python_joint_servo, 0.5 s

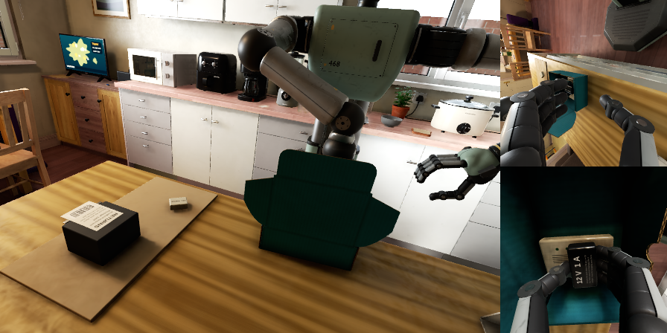R joints 82 4 -113 83 -66 -5 -17, 474 26 871, 0 1 -100, -99 -12 0, 34, tips 0 -27 144, 23 25 147, 0 25 146, -23 25 146. L joints 85 91 -106 124 -49 27 34, 352 270 1019, 0 -70 -71, 0 71 -70, 49, tips 0 34 145, 23 -33 146, 0 -33 146, -23 -33 147. Torso joints 843. Base. Camera 1094 13 1313, -86 -29 -43, -36 93 9
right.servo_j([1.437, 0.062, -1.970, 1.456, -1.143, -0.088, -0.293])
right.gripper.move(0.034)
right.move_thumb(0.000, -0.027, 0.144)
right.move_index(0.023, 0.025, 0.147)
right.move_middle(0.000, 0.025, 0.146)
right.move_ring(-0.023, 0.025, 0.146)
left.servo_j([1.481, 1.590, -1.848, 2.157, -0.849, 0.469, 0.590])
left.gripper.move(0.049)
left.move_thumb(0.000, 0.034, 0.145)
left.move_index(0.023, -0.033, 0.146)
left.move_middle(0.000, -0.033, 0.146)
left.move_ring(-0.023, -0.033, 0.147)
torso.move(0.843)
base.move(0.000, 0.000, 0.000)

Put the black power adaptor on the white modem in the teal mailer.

right.servo_j([1.435, 0.064, -1.972, 1.454, -1.143, -0.088, -0.296])
right.gripper.move(0.019)
right.move_thumb(0.000, -0.007, 0.137)
right.move_index(0.023, 0.014, 0.144)
right.move_middle(0.000, 0.014, 0.143)
right.move_ring(-0.023, 0.014, 0.144)
left.servo_j([1.480, 1.589, -1.848, 2.156, -0.848, 0.469, 0.590])
left.gripper.move(0.050)
left.move_thumb(0.000, 0.035, 0.145)
left.move_middle(0.000, -0.032, 0.147)
left.move_ring(-0.023, -0.032, 0.147)
